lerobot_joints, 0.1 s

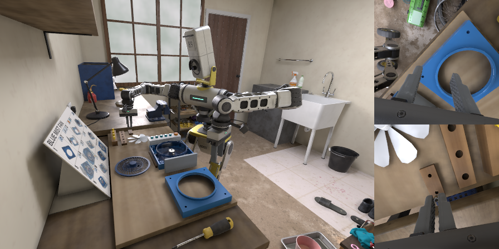R joints 114 96 -114 123 -92 91 -25, 305 -406 66, 0 0 -100, 79 -62 0, 8. L joints 125 59 -120 105 -73 86 -49, 424 291 151, 0 0 -100, 100 -1 0, 45. Torso joints 368. Base. Camera 990 535 514, -77 -53 -36, -58 82 3
{"right_j1.pos": 114.5, "right_j2.pos": 96.4, "right_j3.pos": -114.4, "right_j4.pos": 123.1, "right_j5.pos": -92.3, "right_j6.pos": 91.3, "right_j7.pos": -24.7, "right_grip.pos": 7, "left_j1.pos": 125.1, "left_j2.pos": 58.6, "left_j3.pos": -119.9, "left_j4.pos": 105.3, "left_j5.pos": -73.1, "left_j6.pos": 86.3, "left_j7.pos": -49.0, "left_grip.pos": 41, "t1.pos": 368.3, "forward.pos": 0.0, "left.pos": 0.0, "turn_left.pos": 0.0}

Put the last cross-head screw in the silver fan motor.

{"right_j1.pos": 116.8, "right_j2.pos": 94.9, "right_j3.pos": -109.0, "right_j4.pos": 123.6, "right_j5.pos": -87.6, "right_j6.pos": 97.6, "right_j7.pos": -22.9, "right_grip.pos": 0, "left_j1.pos": 125.1, "left_j2.pos": 58.5, "left_j3.pos": -119.9, "left_j4.pos": 105.3, "left_j5.pos": -73.1, "left_j6.pos": 86.3, "left_j7.pos": -49.0, "left_grip.pos": 41, "t1.pos": 368.4, "forward.pos": 0.0, "left.pos": 0.0, "turn_left.pos": 0.0}
